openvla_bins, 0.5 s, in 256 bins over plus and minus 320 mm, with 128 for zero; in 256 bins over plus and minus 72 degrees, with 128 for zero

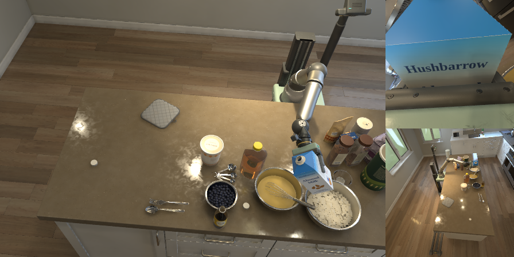R 511 192 1453, 7 89 -45, -77 33 55, 92. Base. Camera 2459, 3 -62 -79

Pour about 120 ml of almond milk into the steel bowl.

124 138 146 124 157 108 200 128 128 128
